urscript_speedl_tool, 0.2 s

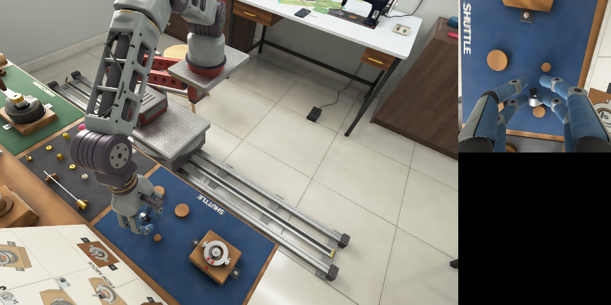R -155 603 257, 17 98 -7, -43 1 -90, 16, tips 18 -16 146, 18 16 146, -18 19 148, -18 -19 147. Camera 1426, 7 77 63, 100 -9 0

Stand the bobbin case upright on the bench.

speedl(in_tool([0.078, -0.084, -0.019, 0.19, 0.94, -0.49]), a=5)
rq_move(219)
set_thumb([0.000, 0.000, 0.000])
set_index([0.000, 0.000, 0.000])
set_middle([0.000, -0.006, 0.002])
set_ring([0.000, 0.000, 0.000])
